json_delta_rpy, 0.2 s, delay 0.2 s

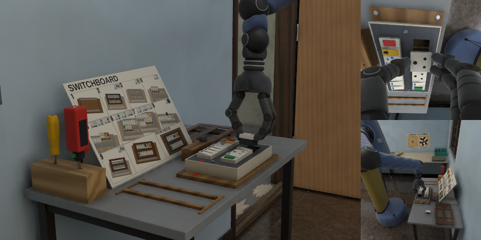R 605 -314 99, -1 14 -99, -100 7 2, 41, tips 0 -32 176, 15 31 178, -15 31 178. Camera 136 995 467, 46 -86 -23, -88 -47 -2

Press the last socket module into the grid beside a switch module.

{"arm": {"position": {"x": -0.9, "y": 2.5, "z": 1.2}, "rotation": {"roll": -3.0, "pitch": -0.2, "yaw": 0.0}, "grip": 0.17}}
